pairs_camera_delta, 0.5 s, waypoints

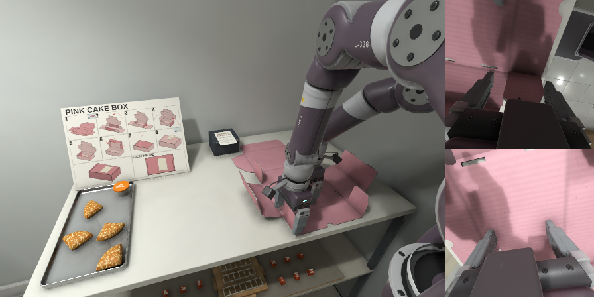R 285 149 784, 0 85 53, -27 -51 82, 93. L 194 200 657, 1 85 53, 28 50 -82, 94. Base. Camera 1418, -1 -85 -53

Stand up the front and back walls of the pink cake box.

R: position x=+1 y=+7 z=+3 rotation rx=-0.3 ry=-0.3 rz=-0.3 grip=+1 | L: position x=-7 y=-44 z=+2 rotation rx=-0.1 ry=+0.0 rz=+0.0 | base forward=+0 left=+0 turn_left=+0.0
